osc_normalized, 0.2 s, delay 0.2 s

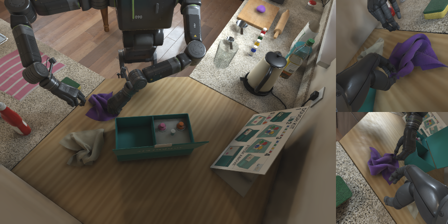R 394 -396 70, 0 0 -100, 32 95 0, 44, tips 15 17 124, 24 76 125, 7 77 125, -10 40 66, -21 39 60. L 441 -210 28, 2 -3 -100, -35 94 -4, 0, tips 16 -43 122, 23 -58 124, 6 -56 124, -11 -42 56, -22 -42 51. Base. Camera 1045 -199 988, -49 22 -85, 22 97 12

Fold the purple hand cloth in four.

[0.000, 0.000, 0.000, 0.000, 0.000, 0.000, 0.07, 0.000, 0.000, 0.000, 0.000, 0.000, 0.000, 0.000, 0.000, 0.000, 0.000, 0.000, 0.000, 0.000, 0.000, 0.000, 0.020, 0.081, 0.029, 0.006, -0.001, -0.160, 1.00, 0.000, 0.000, 0.000, 0.000, 0.000, 0.000, 0.000, 0.000, 0.000, 0.000, 0.000, 0.000, 0.000, 0.000, 0.000, 0.000, 0.000, 0.000]
